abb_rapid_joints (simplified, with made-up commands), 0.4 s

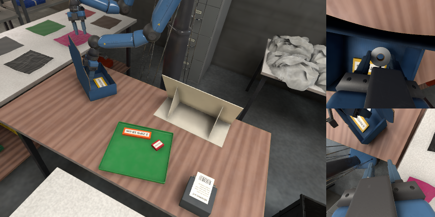R joints 14 11 100 21 -115 -67, 479 -243 228, -1 34 -94, 88 -45 -17, 40. L joints -28 15 66 -9 -67 32, 531 7 71, 29 0 -96, 1 -100 0, 53. Torso joints 826. Base. Camera 760 1061 863, -45 -55 -70, -84 52 12
T_ROB_R: MoveAbsJ [14.4,10.6,100.2,21.1,-114.6,-67.3], v10, fine, tool0;
T_ROB_R: g_MoveTo 40.2;
T_ROB_L: MoveAbsJ [-28.4,15.2,66.0,-8.8,-66.6,31.6], v10, fine, tool0;
T_ROB_L: g_MoveTo 52.5;
Set_torso [826.3];
Set_base [0.0,0.0,0.0];

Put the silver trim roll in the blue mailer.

T_ROB_R: MoveAbsJ [14.4,10.5,100.3,21.1,-114.7,-67.3], v10, fine, tool0;
T_ROB_L: MoveAbsJ [-28.4,18.9,50.9,-10.1,-55.0,33.9], v200, fine, tool0;
T_ROB_L: g_MoveTo 63.5;
Set_base [-0.1,-0.1,0.0];
